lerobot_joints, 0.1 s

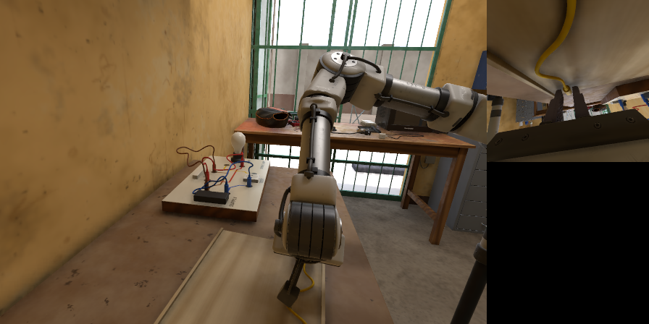R joints 2 107 -120 104 104 -105 3, 608 162 26, 0 -74 -68, 100 0 1, 19. Torso joints 595. Base. Camera 610 628 360, 27 -91 -31, -96 -29 3
{"j1.pos": 2.4, "j2.pos": 106.9, "j3.pos": -119.9, "j4.pos": 103.7, "j5.pos": 103.9, "j6.pos": -105.2, "j7.pos": 3.2, "grip.pos": 17, "t1.pos": 594.6, "forward.pos": 0.0, "left.pos": 0.0, "turn_left.pos": 0.0}

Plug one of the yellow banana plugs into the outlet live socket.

{"j1.pos": 2.4, "j2.pos": 106.9, "j3.pos": -119.9, "j4.pos": 103.7, "j5.pos": 103.9, "j6.pos": -105.3, "j7.pos": 3.2, "grip.pos": 0, "t1.pos": 594.6, "forward.pos": -0.1, "left.pos": 0.0, "turn_left.pos": 0.0}
